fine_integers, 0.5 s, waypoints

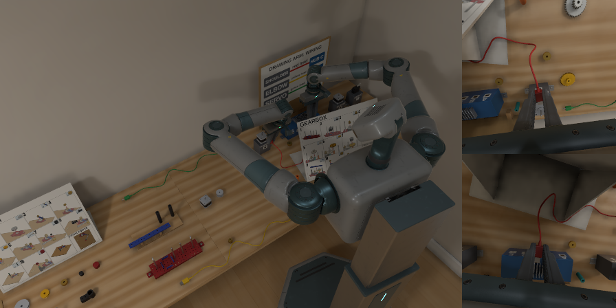R 663 -195 132, -7 0 -100, -7 100 0, 16. L 622 59 135, 28 5 -96, -17 99 0, 16. Base. Camera -453 663 1435, 62 -23 -75, -41 -91 -6
66301,-19503,13185,1135,-30682,33,1567,62212,5870,13505,-2419,28480,397,1572,0,0,0

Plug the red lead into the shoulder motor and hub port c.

66278,-19487,5172,2160,-30676,31,10,62121,5829,5424,-2031,28508,284,10,-14,4,-2
